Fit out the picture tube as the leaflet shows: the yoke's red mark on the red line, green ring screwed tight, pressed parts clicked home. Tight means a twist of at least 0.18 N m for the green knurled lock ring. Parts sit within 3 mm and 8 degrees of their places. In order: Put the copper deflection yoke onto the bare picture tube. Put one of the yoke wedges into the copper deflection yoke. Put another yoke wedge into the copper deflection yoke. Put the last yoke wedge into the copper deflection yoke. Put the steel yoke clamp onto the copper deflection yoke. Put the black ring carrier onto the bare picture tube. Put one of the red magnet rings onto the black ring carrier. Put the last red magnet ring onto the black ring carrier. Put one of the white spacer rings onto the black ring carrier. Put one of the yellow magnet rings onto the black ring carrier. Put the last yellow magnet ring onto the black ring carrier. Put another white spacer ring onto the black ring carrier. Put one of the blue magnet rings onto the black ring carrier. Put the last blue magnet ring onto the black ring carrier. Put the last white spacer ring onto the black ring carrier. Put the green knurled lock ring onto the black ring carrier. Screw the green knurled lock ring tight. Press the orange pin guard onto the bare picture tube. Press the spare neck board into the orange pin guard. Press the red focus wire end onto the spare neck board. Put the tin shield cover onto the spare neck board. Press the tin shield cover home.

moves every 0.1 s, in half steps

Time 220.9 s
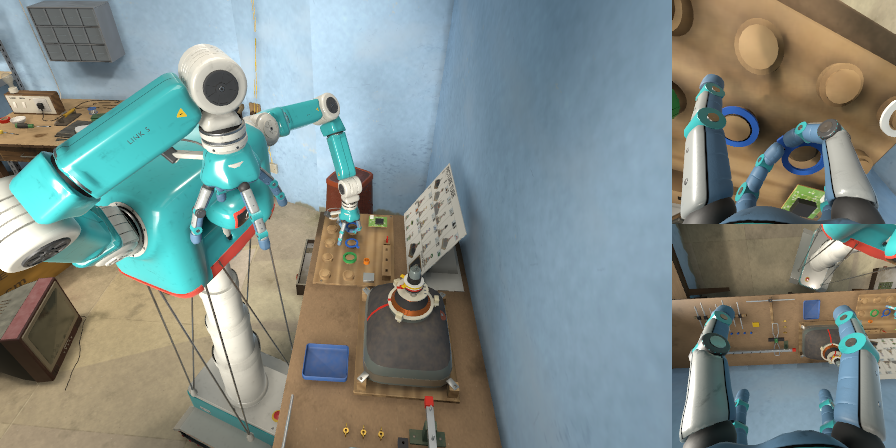C539 R469594372500600500581500559126t500427623i572500623m500572623r428500623e410574346 L517760558499600500411499546005t500509611i582500619m500490611r413500616e493645590

hold
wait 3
L499498498
hold
hold
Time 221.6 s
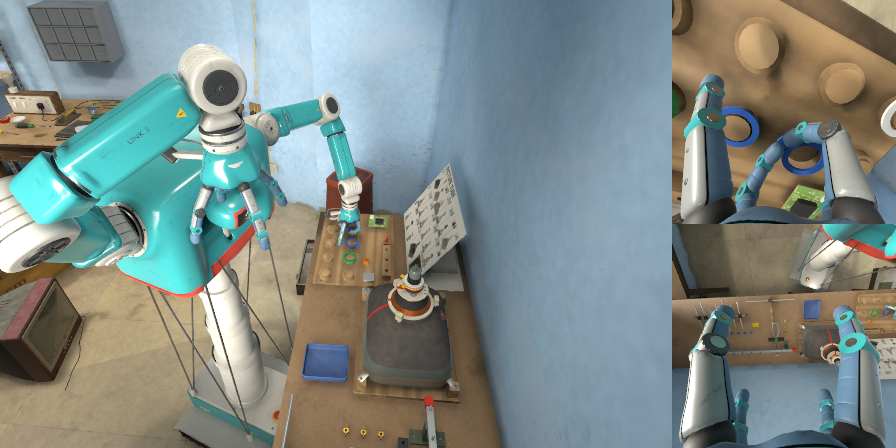C539 R469594372500600500581500559126t500427623i572500623m500572623r428500623e410574346 L517760558499600500411499546005t500509611i582500619m500490611r413500616e493645590

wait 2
L498502501500502500500
L498506501
L498508501500502500500
L500506500
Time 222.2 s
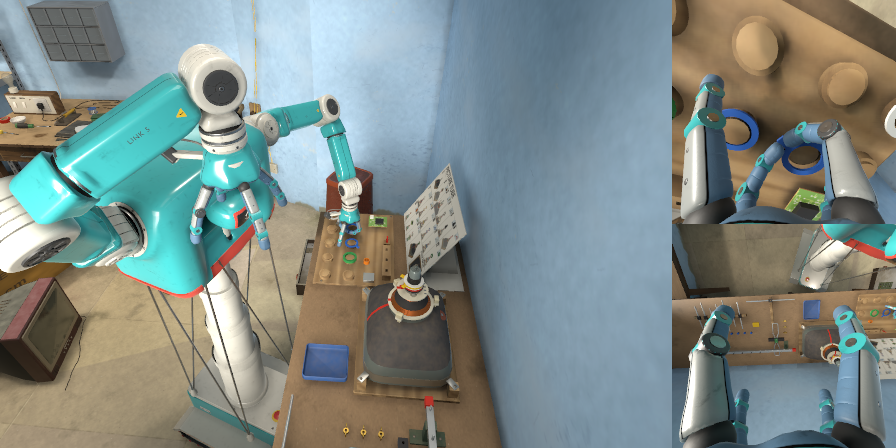C539 R469594372500600500581500559126t500427623i572500623m500572623r428500623e410574346 L517761558499600500412499547005t500509611i582500619m500490611r413500616e493647590

L501506502
L499506502
L498504501
L498502499
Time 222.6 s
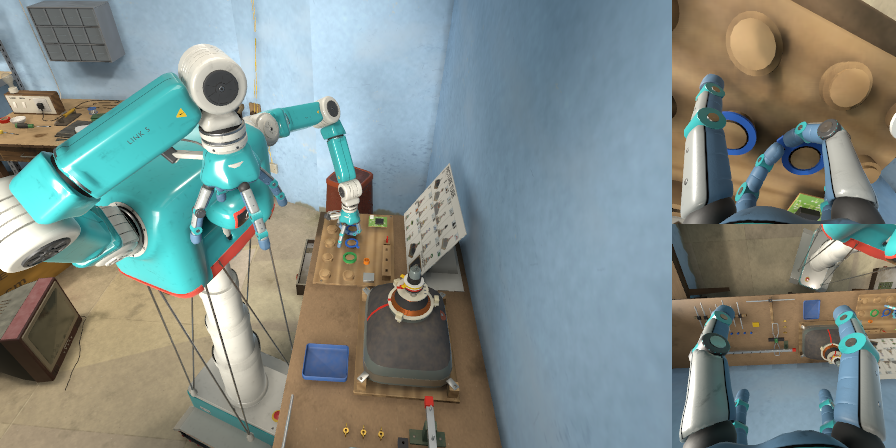C539 R469594372500600500581500559126t500427623i572500623m500572623r428500623e410574346 L517763558499600500412499547005t500509611i582500619m500490611r413500616e494648589

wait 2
L500498500
hold
Lt500498499m500503498
Lt500499500m500501500
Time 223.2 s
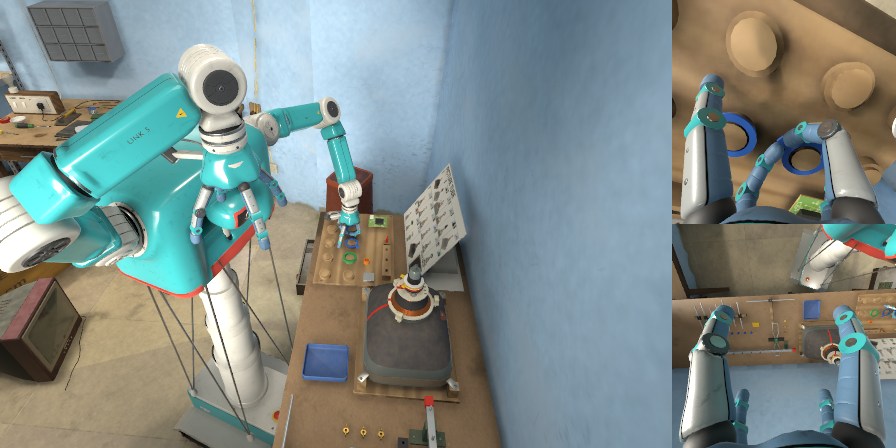C539 R469594372500600500581500559126t500427623i572500623m500572623r428500623e410574346 L517763558499600500412499547005t500509611i582500619m500490611r413500616e494648589

Lt500502500m500498500
Lt500503500m500497500
Lt500505500m500495500
Lt500506500i507500495m500495500r495500497
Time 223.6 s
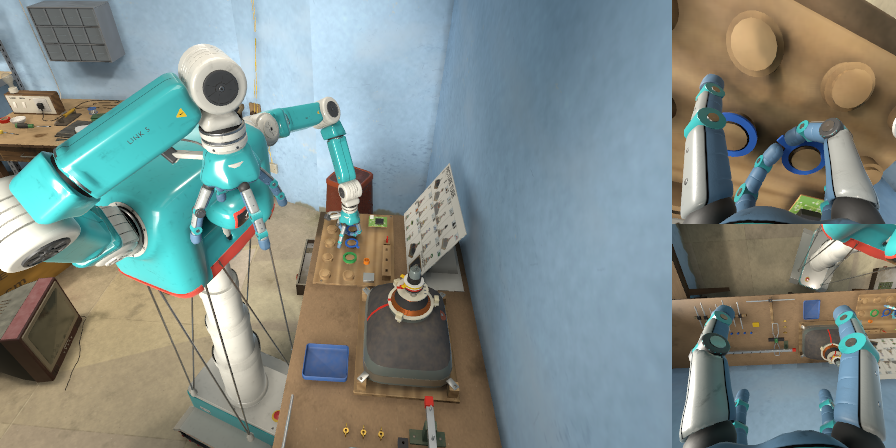C539 R469594372500600500581500559126t500427623i572500623m500572623r428500623e410574346 L517763558499600500412499547010t500512611i582500619m500488611r413500616e494648589

Lt500504500i510500493
Li510500493
Li509500493r497500497
Li506500495r497500497
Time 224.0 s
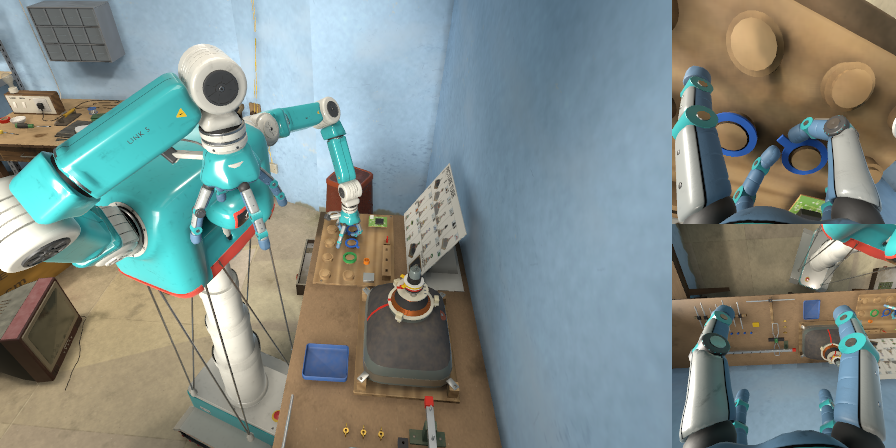C539 R469594372500600500581500559126t500427623i572500623m500572623r428500623e410574346 L517763558499600500412499547017t500515611i591500612m500485611r410500614e494648589

L498490501i505500496r496500497
L498478501r496500497
L500464500
L500448500r497500497
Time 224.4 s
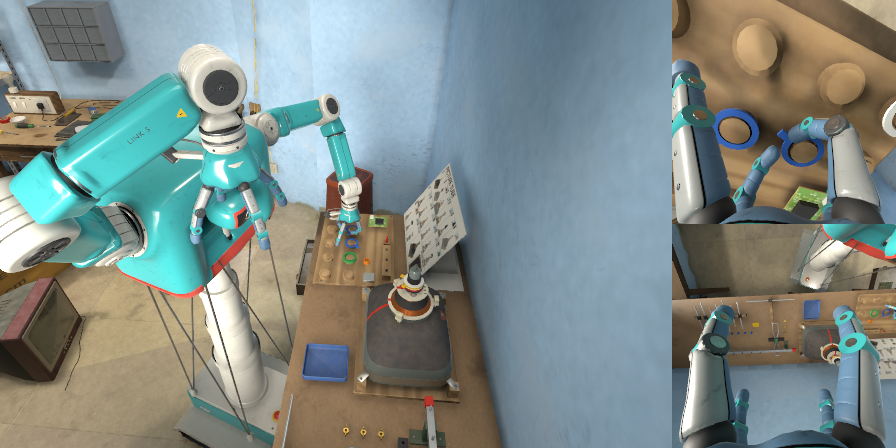C539 R469594372500600500581500559126t500427623i572500623m500572623r428500623e410574346 L517759558499600500412499547018t500516611i596500608m500485611r408500612e493645590

L500442500r497500497
L500444500r497500497
L498460501r496500496
L498480501
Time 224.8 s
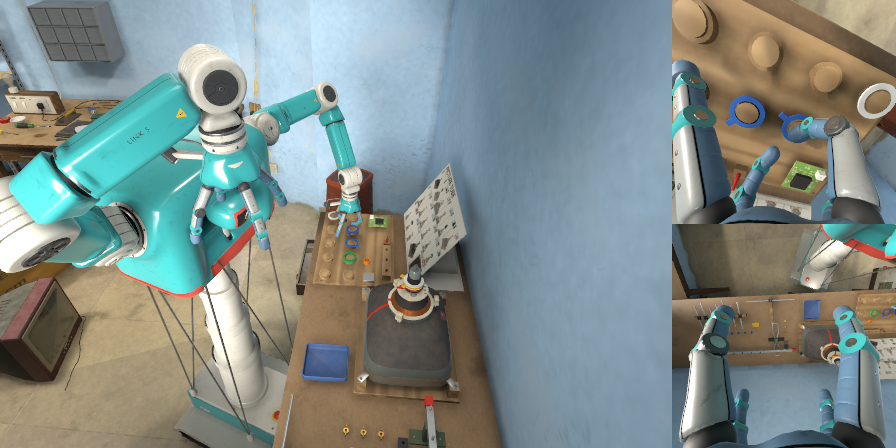C539 R469594372500600500581500559126t500427623i572500623m500572623r428500623e410574346 L517748558499600500412499547018t500516611i596500608m500485611r408500612e492636592

hold
hold
Lr497500497
Lt500507506i497500503m500493506r499500500
Lt500524513i489500508m500476514r507500505
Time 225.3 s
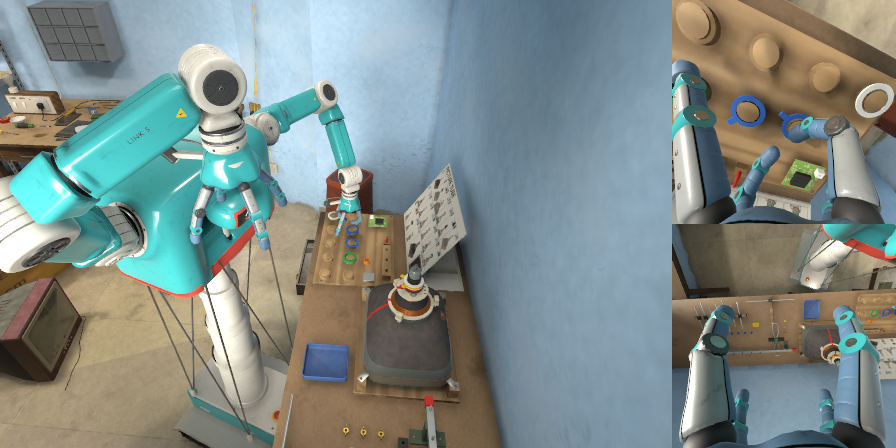C539 R469594372500600500581500559126t500427623i572500623m500572623r428500623e410574346 L517748558499600500412499547019t500516612i596500609m500484612r408500612e491635592

Lt500541514i481500512m500458514r514500509
Lt500546507i479500512m500451507r518500510
Lt500536500i485500508m500462499
Lt500521496
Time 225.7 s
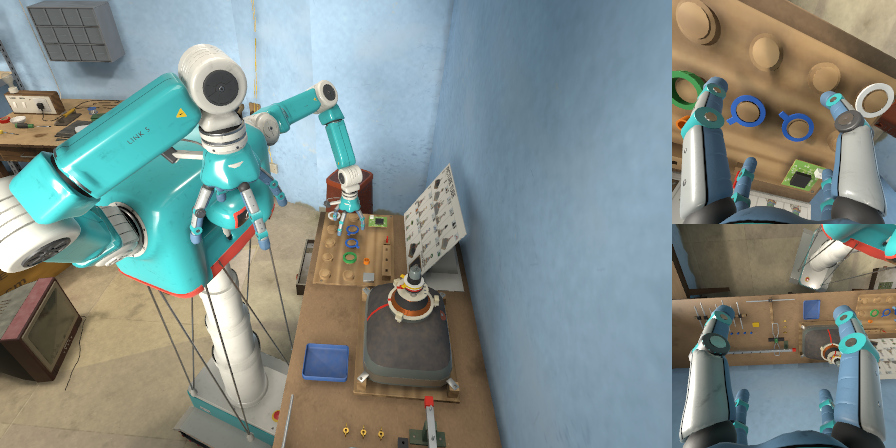C539 R469594372500600500581500559126t500427623i572500623m500572623r428500623e410574346 L517748558499600500412499547114t500564626i576500621m500436626r424500622e491635592

hold
Lt500503499
L501498502500496500500t500496500i495500500m500504499r505500500
L504496507500474500500t500485500i488500500m500512500r513500500
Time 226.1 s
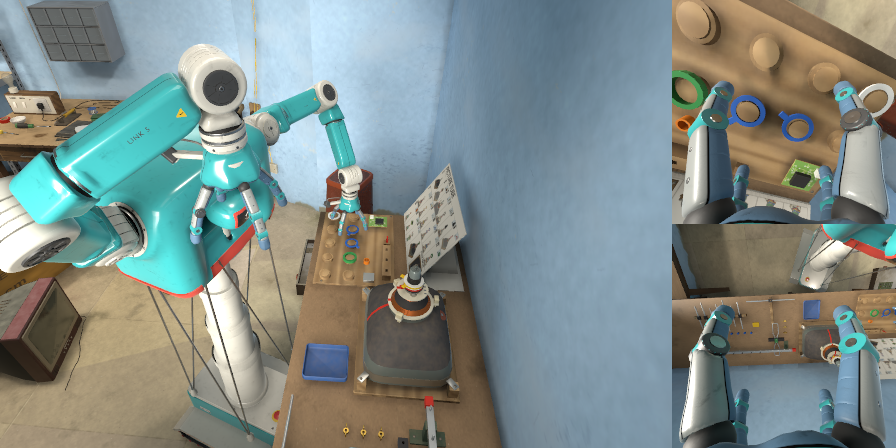C539 R469594372500600500581500559126t500427623i572500623m500572623r428500623e410574346 L517748558499600500411499546126t500572623i572500623m500429623r428500623e491635592

L507496511500452500500t500487500i488500500m500512500
L507496513502442499500t500490500i489500500m500512500r511500500
L505496513502440499500t500495500i489500500m500512500r511500500
L505498513500438500500t500496500i489500500m500512500r512500500
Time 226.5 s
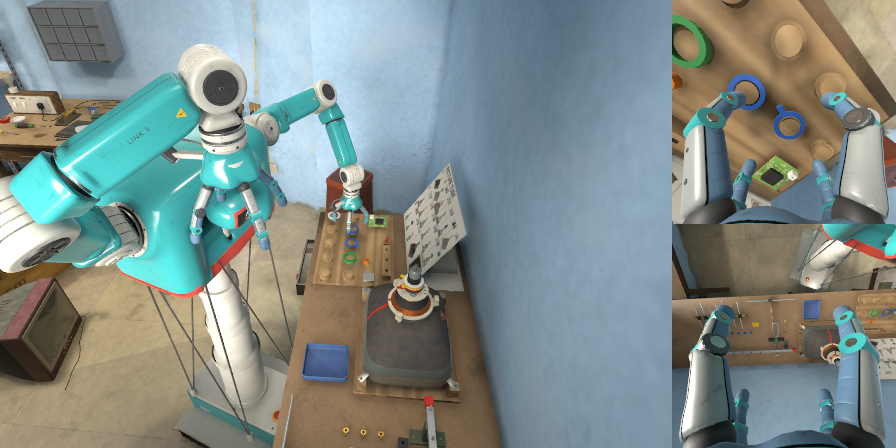C539 R469594372500600500581500559126t500427623i572500623m500572623r428500623e410574346 L518747561499600500400499507101t500558623i558500623m500444623r442500623e491635593

L507500511500440500500t500496500i489500500m500512500r511500500
L505500511502440499500t500495500i489500500m500512500r511500500
L504502509502440499500t500493500i489500500m500510500r512500500
L504502509499440498500t500492500i494500500m500505500r505500500
